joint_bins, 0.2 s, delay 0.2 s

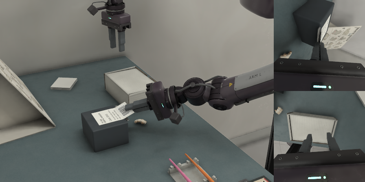R joints 103 14 -116 72 -72 19 -65, 571 -89 199, 0 0 -100, 54 -84 0, 40. L joints 27 53 -80 99 35 -20 -25, 558 170 88, 91 -25 -32, 35 11 93, 1. Torso joints 800. Base. Camera 634 1098 614, -10 -89 -45, -99 12 -3

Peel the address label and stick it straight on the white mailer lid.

128 128 128 128 128 128 128 94 131 137 132 144 123 119 127 11 128 128 128 128
